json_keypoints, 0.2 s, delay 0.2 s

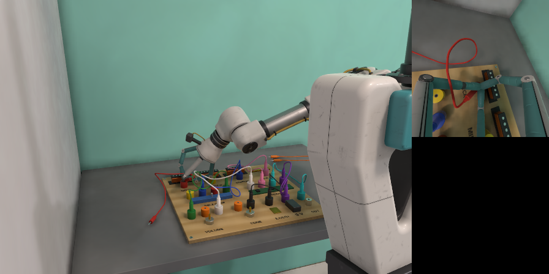R 683 68 27, 46 45 -77, 70 -71 0, 0, tips 0 -3 168, 4 2 168, -4 3 168. Base. Camera -262 416 516, 86 -40 -31, -43 -90 -1
{"arm": {"points": [628.3, 14.6, 119.2, 676.2, 75.5, 27.0, 690.2, 61.3, 27.1], "thumb": [0.0, -3.4, 167.8], "index": [4.3, 2.2, 168.3], "middle": [-3.5, 3.5, 168.0]}, "base": [0.0, 0.0, 0.000]}

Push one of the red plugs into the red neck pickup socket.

{"arm": {"points": [633.6, 19.7, 143.5, 667.2, 81.5, 44.1, 696.3, 52.1, 44.2], "thumb": [0.0, 13.6, 155.1], "index": [-17.5, -9.8, 152.3], "middle": [16.0, -9.6, 152.8]}, "base": [0.0, -0.1, 0.000]}
